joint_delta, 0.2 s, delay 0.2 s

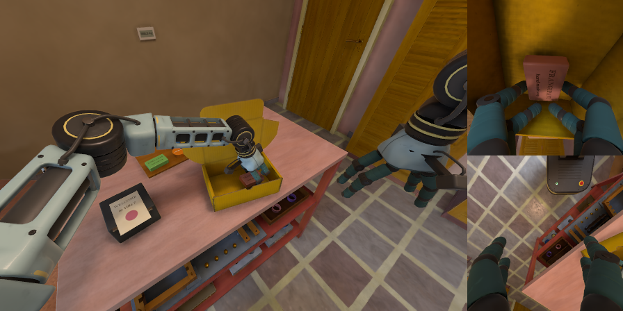R joints 129 59 -107 112 -66 98 142, 412 -240 219, 0 0 -100, 0 100 0, 112, tips 19 -66 131, 19 66 131, -19 66 131, -19 -66 131. L joints 99 18 -110 76 -80 54 98, 586 8 41, 24 -28 -93, 74 67 -1, 44, tips 19 29 131, 19 -31 131, -19 -13 127, -19 13 128. Torso joints 622. Base. Head 10 41. Camera 137 13 510, 74 13 -66, 17 -99 0

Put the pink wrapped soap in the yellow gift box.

L487497493496489485503485t500487497i500520495m500500500r500500500 B500500500
